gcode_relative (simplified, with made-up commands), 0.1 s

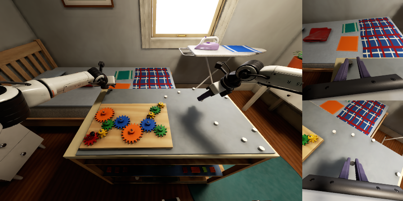R 566 -352 93, 44 16 -88, 35 -94 1, 19. L 796 223 59, 70 3 -72, 4 -100 0, 33. Base. Camera 152 -8 490, 73 -8 -68, -10 -99 0

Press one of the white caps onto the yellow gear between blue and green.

T1 G91 G1 X-4.4 Y24.0 Z2.0 A0.0 B0.1 C1.9 S0.2
